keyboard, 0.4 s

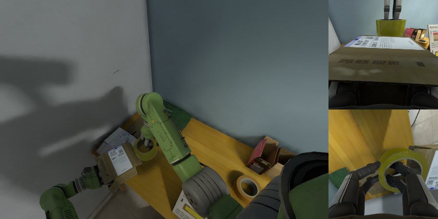R -49 613 367, 0 100 1, -84 1 -54, 11, tips 18 -12 146, 18 15 146, -18 13 145, -18 -13 146. L -212 686 289, 81 16 56, 57 0 -82, 106, tips 18 62 149, 18 -59 152, -18 -60 152, -18 62 151. Base. Camera 832, 0 73 69, 100 0 0

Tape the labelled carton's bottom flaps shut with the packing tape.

R> a12 f25 s15 x11 L> z20
